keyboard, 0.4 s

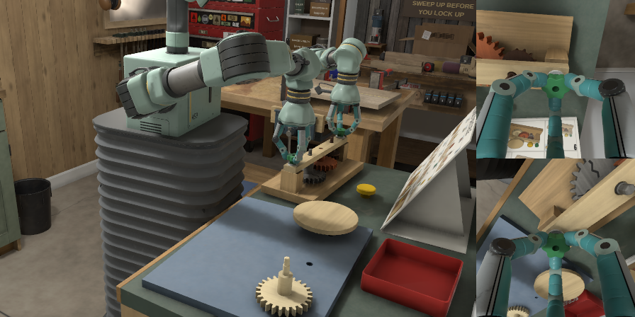R 164 437 1191, 0 100 0, 96 0 -28, 22, tips 0 -18 146, 16 10 146, -17 10 146. L 342 437 1445, 0 100 -1, 3 1 100, 22, tips 0 19 145, 17 -9 145, -16 -10 145. Base. Camera 565, 1 35 94, 100 -4 0

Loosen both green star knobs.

R> q19 x15 thumb 0 -3 2 index 3 1 2 middle -2 1 2 L> q17 x15
